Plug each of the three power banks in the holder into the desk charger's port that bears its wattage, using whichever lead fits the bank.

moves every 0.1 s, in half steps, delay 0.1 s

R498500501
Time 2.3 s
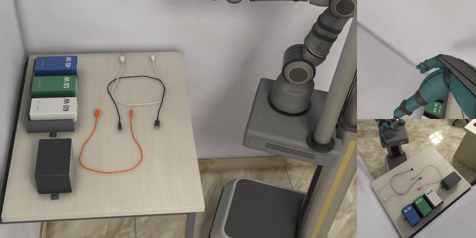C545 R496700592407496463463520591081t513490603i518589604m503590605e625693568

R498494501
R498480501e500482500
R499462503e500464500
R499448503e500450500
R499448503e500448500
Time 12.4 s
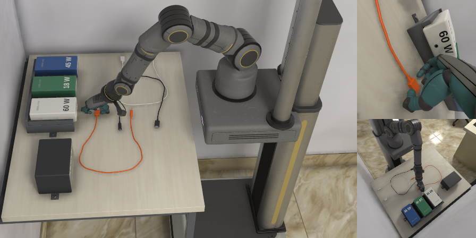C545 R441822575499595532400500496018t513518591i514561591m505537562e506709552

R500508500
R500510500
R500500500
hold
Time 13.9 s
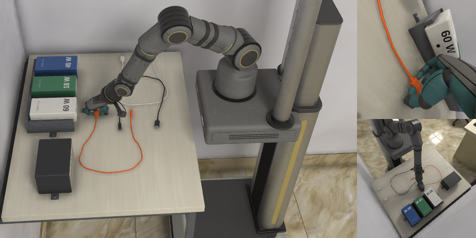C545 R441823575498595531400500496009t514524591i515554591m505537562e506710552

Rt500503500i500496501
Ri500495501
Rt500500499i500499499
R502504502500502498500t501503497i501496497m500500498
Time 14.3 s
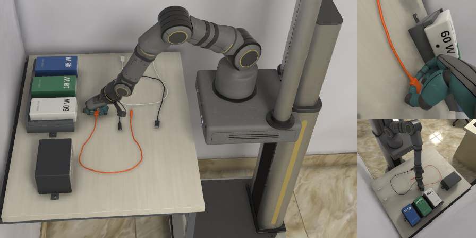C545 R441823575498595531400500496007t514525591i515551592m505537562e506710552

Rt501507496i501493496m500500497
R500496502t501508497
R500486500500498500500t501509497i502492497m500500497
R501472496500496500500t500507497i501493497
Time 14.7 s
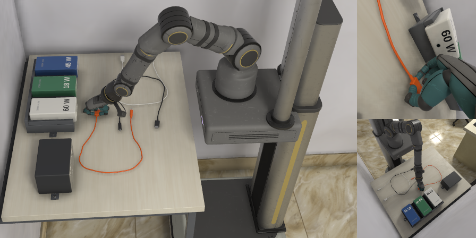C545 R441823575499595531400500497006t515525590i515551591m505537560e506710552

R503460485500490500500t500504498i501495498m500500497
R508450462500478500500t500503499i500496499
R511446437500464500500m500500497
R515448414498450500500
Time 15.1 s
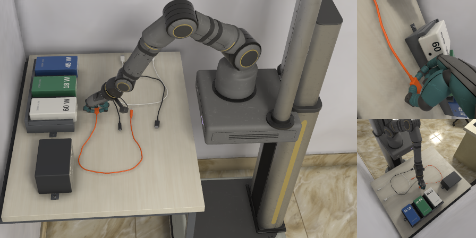C545 R442815571496595531401500488006t515525590i515551592m505537557e509705553

R517452402498442500500i501496498m500500498
R520456395496436501500t500505498i501495497m500501498
R521460391496436501500i501494497
R521468391496434501500t501507498i501493497
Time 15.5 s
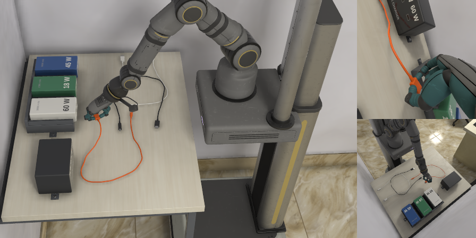C545 R445807553485595527411499454006t514525590i515551592m505537554e515696558

R521476389498434500500t501507497i501493496
R519486389496434501500t501508497i502492496
R519494389496436501500t501509496i502491495m500500499
R519504391496436501500t501510496
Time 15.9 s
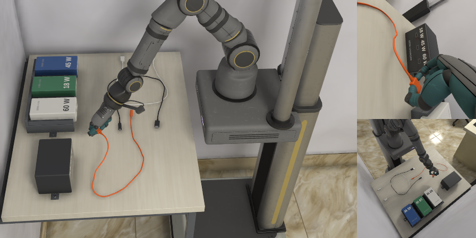C545 R448803533476595518437499422006t515525590i515551592m505538553e515694565

R519512391496436499500i501490495
R519520391496434499500
R517524391496436499500
R516528396496438499500
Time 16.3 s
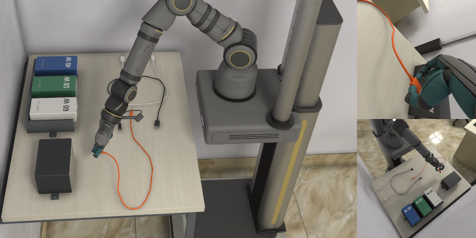C545 R451806512471596506472498404006t515525591i515551592m505538552e507702574

R515528404496444499500
R511524427496456501500
R507518450496470501500
R505510473498484500500
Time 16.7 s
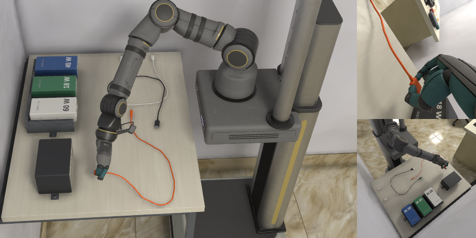C545 R453810496471596495504496400006t515525591i515551592m505538552e496723582

R502504489t500507497i501493496
Rt500504499i501495498
hold
Rm500500501
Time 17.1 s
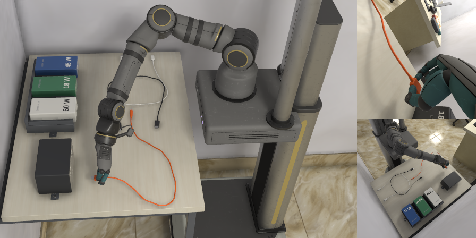C545 R454811494471596493509496401007t515525591i515551592m505538552e495728582

R498500502
R489500504500498500500
R475500507
R457500510500498502500
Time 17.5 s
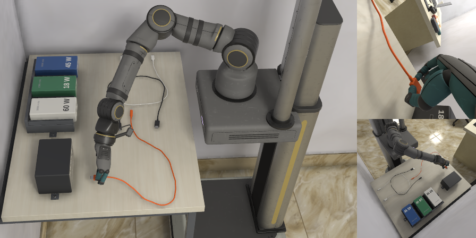C545 R452811494471596493510496401007t514525591i515550592m505538553e495729582

R443500512503498504500
R443498512
R453500508t501505498i501495497
R468498504t501506498i501494497
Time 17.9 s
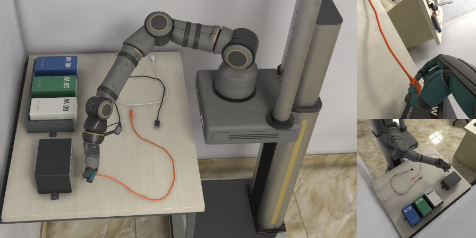C545 R443812496470595494511497401007t514525591i515550592m505538553e494735583

R480500500t501505498i501495498
R489498498t500505498
hold
hold
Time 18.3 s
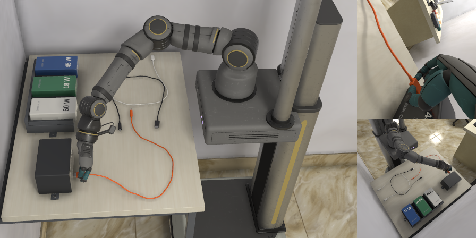C545 R440812496470595494511497401007t515525591i515550592m505538553e493738582

hold
R496498503498498498500
R494498503495498497500
R490498502
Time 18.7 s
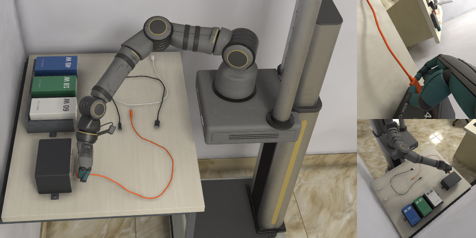C545 R439812496470595493512497401007t514525591i515550592m505538553e493738582

R492498499
R492500499
R492500499
hold
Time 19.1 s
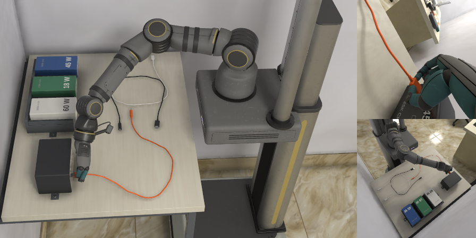C545 R438812496471595492512495401007t515525591i515550592m505538553e493741582

hold
Rt500506498i501494497
Rt500507497i501494496
Rt500508497i501493496
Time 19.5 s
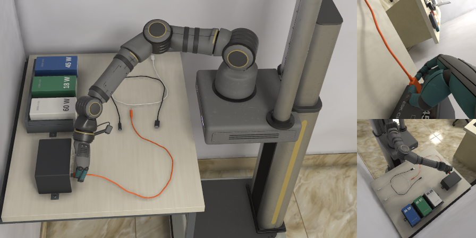C545 R438812495471595492512495401007t515525591i515550592m505538553e493741581

R496498503500498500500t501510496i502490495
R496498503500494500500t501516492i503485491
R494498503498490500500t501519490i503483488
R492500501498488500500t502519490
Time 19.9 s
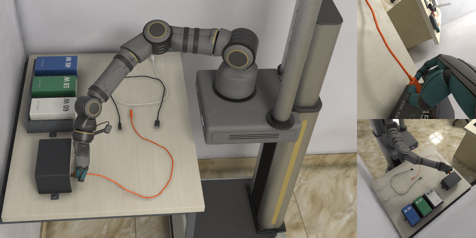C545 R437811496472595491514495401006t515525591i516550592m505538553e493742581

R488500502498488500500
R486500500500490500500m500500499
R482500501
R480500502
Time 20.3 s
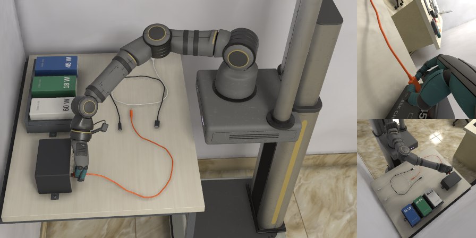C545 R437811496472595489521495402006t518525591i516550591m505538553e493745580

R482500499
R486500500
hold
R490500502
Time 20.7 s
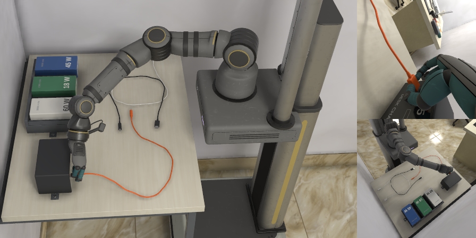C545 R435812495472595489522495403006t518525591i516550591m505538552e493746579

Rt498519490i503483489
hold
hold
hold
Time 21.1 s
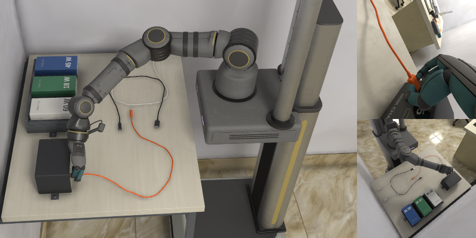C545 R435812495472595489522495403006t518525591i515550591m505538552e493746578

hold
hold
R496500501502506502500t499514493i503487492
R500500502502510502500t500504498i501496498
R502500502504512501500t500499500i500501500
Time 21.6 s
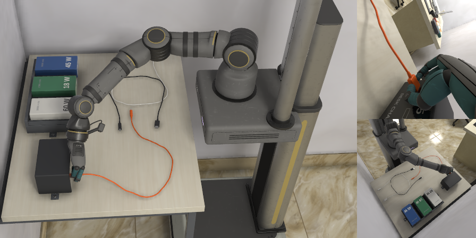C545 R434812495472595489521495402006t517525591i515550592m505538552e493746578

R504500501504510501500t500498500
R513500502505510503500t500497500i500502500
R521500502505512503500t500497500i500502500
R527500505504510501500i499503500
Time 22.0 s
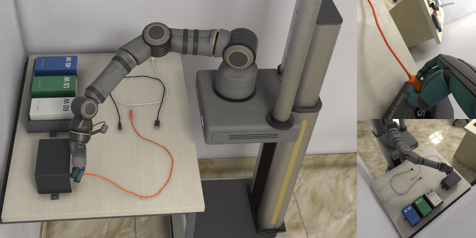C545 R435812495470595494514498401009t517523591i515552592m505538552e493742579

R529500505t499499500i499503500m500499502
R521500504t498501500m500499505
Rt498502500i500501500m500499507
Rm500499506
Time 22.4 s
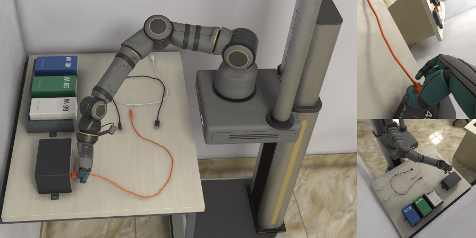C545 R440812496469595497510500400012t516521591i514555592m505537554e493736580

Rm500500505
hold
Rt499501500
Rm500500501
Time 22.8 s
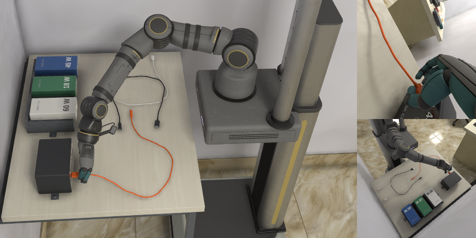C545 R440812496469595497510500400010t515523591i515555592m505536561e493736580

R500498500
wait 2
Rt500504500i500495500
hold
Ri500495500
Rt500502500i501494500
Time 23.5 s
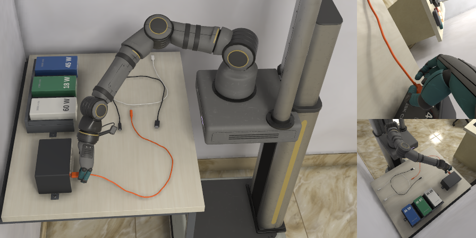C545 R440812496469595497510500400006t514526591i515552592m505536562e493736580

Ri501495500
Rt500502499i501494499
Rt500503499i501494499
Rt500504499
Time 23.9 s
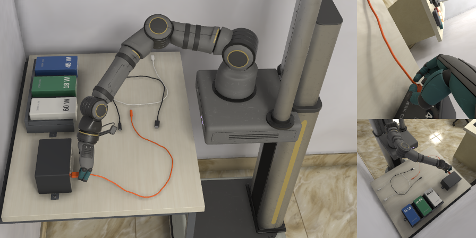C545 R440812496469595497510500400000t515528591i516546592m505536562e493736580

Rt500499500i499500500
Rt501504498i501496498
Rt501509496i501492495m500500498
Rt501512494i502489493m500500497
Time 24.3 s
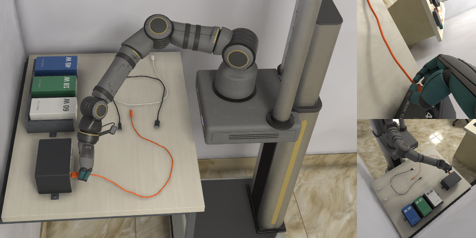C545 R440812496469595497510500400000t515529591i516544592m505536562e493736580

hold
R498498502t501508497i499493496m500500497
R494498501t501505498i500495497m500500497
R488498502
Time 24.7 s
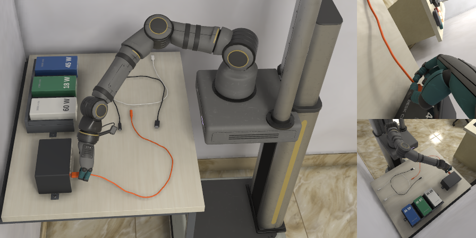C545 R440812496469595497510500401000t514531590i516543592m505536559e493736580

R482498503t501507497i501493496m500500497
R478500504t501508496i501492495
R478498504t500510495i499491494m500500498
Ri500490494m500501498
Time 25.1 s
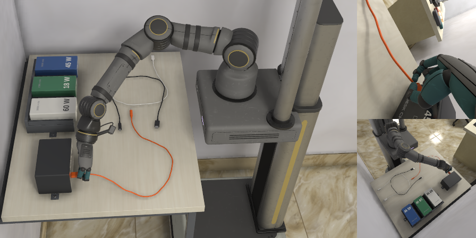C545 R439812496470595497510500401000t516531590i518543592m505536555e493737580

Rt500511495i503489493
Ri502489493
R485500505m500501499
hold
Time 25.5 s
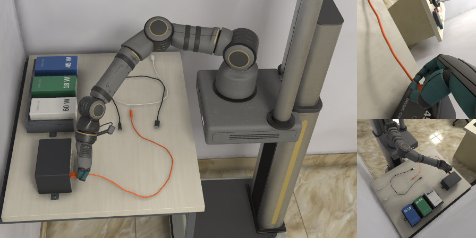C545 R439812496470595497511500401000t517531590i516544592m505537553e493738580

R496500503500500500500
R496500503
R496500503
hold
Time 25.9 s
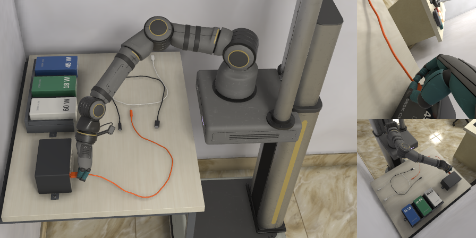C545 R439812496470595497511500401000t517531590i516544592m505538553e493737580

R498500500
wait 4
R500500500
hold
hold
hold
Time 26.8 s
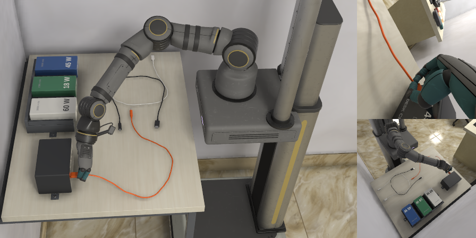C545 R439812496470595497511500401000t516531590i516543592m505538553e493737580

Rt499510495i502490493
Rt499503498i501498496m500499503
Rt498494500i499510499m500497505
Rt498490501i498515500m500498507
Rt498489502i497515501m500499506
Ri499508500m500501505
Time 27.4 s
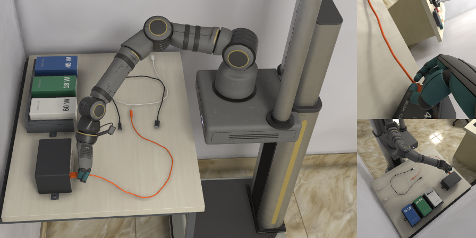C545 R439812496470595497511500401004t515527590i515551591m505536557e493737580

Rt500497500
hold
R498496502t500500499
R495490505
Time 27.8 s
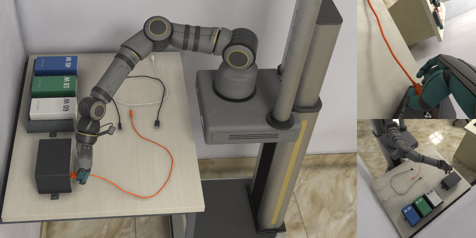C545 R439812496470595497511500401015t514520591i514559591m505537562e493737579

R497478507498502500500
R511464504496506501500
R531452505493514497500
R547444514488526492500
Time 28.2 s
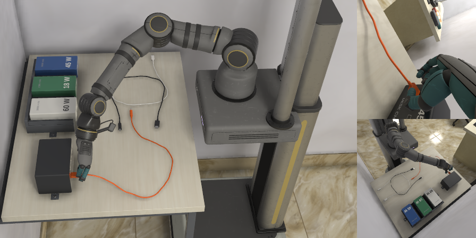C545 R440808496469595496509499400015t514520590i514559591m505537562e493735581

R553444533482538489500
R545454561477548486500
R533466584476554482500
R522476602476558480500
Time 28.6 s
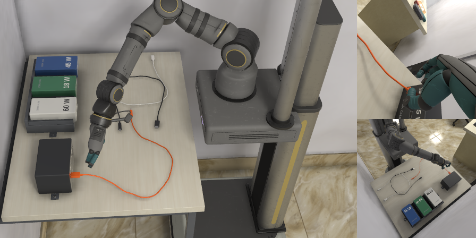C545 R448799503474596492484488402015t514520590i514559591m505537562e499718587

R517482607478558480500
R516490611478558480500
R515496609480556477500
R513502609482558477500
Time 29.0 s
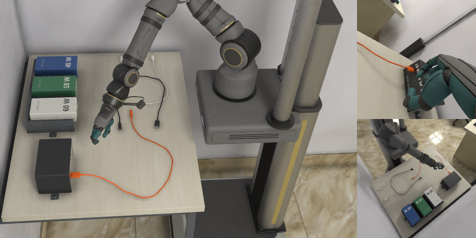C545 R452796521482597486449479417015t514520590i514559591m505537562e510705595

R513508609481558475500
R513516609483558475500
R515522609485556474500
R515528609487556474500
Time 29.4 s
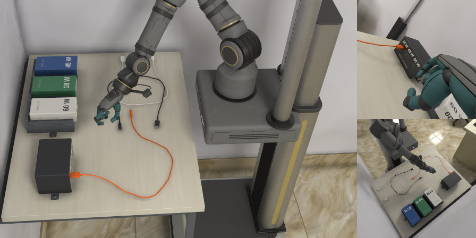C545 R456798541491597479420481444015t514520590i514559591m505537562e518701603

R515532609489558473500
R515538607489556473500
R513536595492550475500
R509530576494540479500
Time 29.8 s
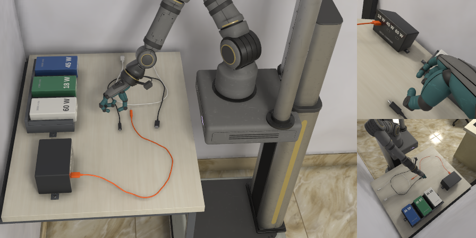C545 R459804560498596473403492476015t514520590i514559591m505537562e524699607

R505520550497526484500
R503510526499514492500
hold
hold
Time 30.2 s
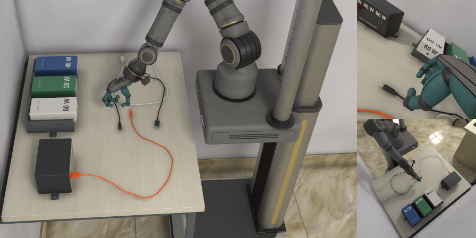C545 R460807568502596471400500492015t514520590i514559591m505537562e525699608

hold
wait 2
R501510494500498500500
R502522487
R504540479500496500500
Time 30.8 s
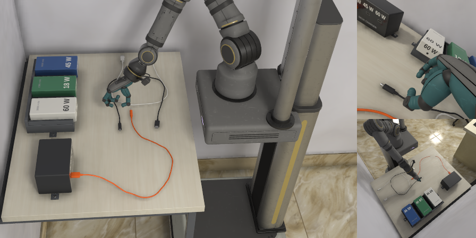C545 R461807568502596471400500492015t514520590i514559591m505537562e525699608

R505550473500494500500
R507556470
R505552473500496500500
R505544481
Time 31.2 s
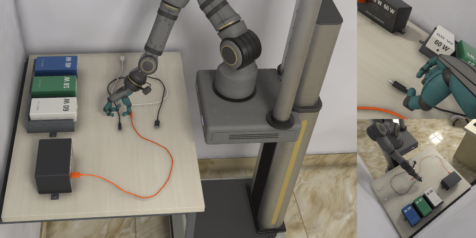C545 R462816564503596471401500489015t514520590i514559591m505537562e518705608

R504534487500498500500
R501524494
R500516498
hold
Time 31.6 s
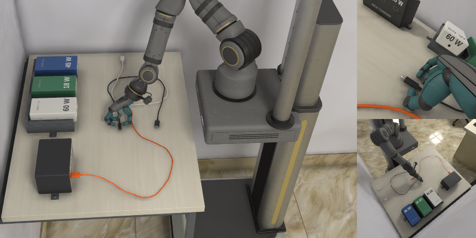C545 R462822561504596471401500488015t514520590i514559591m505537562e513710607

hold
hold
Rt500505500i500496500
hold
Ri500496500
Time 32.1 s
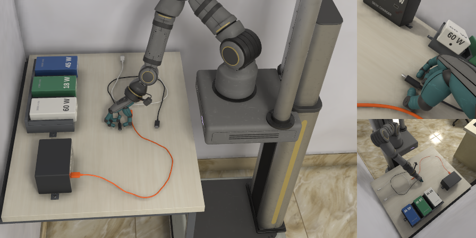C545 R462823561504596471401500488014t514521590i514558591m505537562e513711607

Ri500496500
Ri500496500
Rt500501500i500496500
Rt500502500i500496500
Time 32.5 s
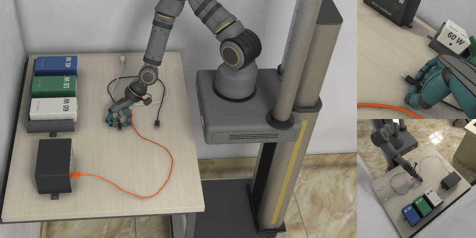C545 R462823561504596471401500488007t514525590i515553591m505537562e513711607

Rt500503500i500495500
hold
Rt500503500i500495500
Rt500499500i500499500
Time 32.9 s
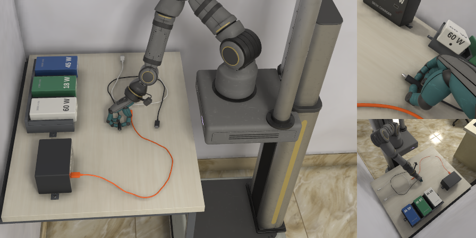C545 R462823561504596471401500488003t515527590i515549592m505537562e513711607

Rt500502499i500497498m500500498
Rt501504498i501496497m500500497
Rt501505498
R500496500t501506498i501494498m500500497
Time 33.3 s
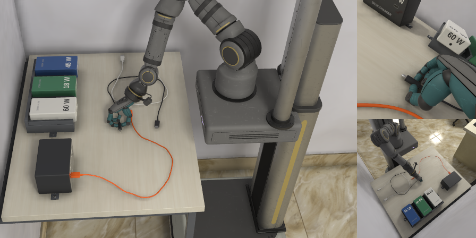C545 R462823561504596471401500488002t515527590i515548591m505537561e513711607

R500488500i501495498
R498476500500504500500t500503499i500497499m500500497
R496462501500508500500t500502499i500498499
R492452503500522500500m500500498
